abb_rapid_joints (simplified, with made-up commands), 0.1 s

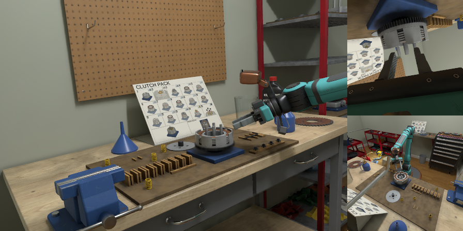R joints -3 -18 124 74 35 -87, 622 152 121, 71 59 -38, -64 77 1, 39. Camera 3 968 361, 75 -64 -19, -66 -75 -8
MoveAbsJ [-3.0,-17.7,124.2,74.5,35.0,-86.7], v10, fine, tool0;
g_MoveTo 38.7;

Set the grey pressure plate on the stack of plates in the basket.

MoveAbsJ [-5.4,-15.8,117.7,53.7,33.6,-61.4], v1000, fine, tool0;
g_MoveTo 46.7;
